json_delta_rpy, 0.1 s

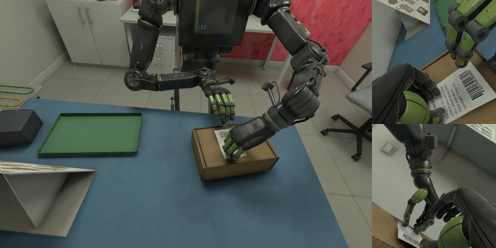R 461 -7 932, 84 7 -54, 54 5 84, 45, tips 15 17 125, 21 77 125, 4 77 125, -12 77 122, -28 80 109. L 559 5 895, -3 -3 -100, -12 99 -3, 21, tips 15 -29 125, 21 -65 125, 4 -65 125, -12 -65 122, -27 -67 109. Base. Camera 879 -205 1367, -68 10 -73, 10 99 4

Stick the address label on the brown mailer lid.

{"left": {"grip": 0.23}}
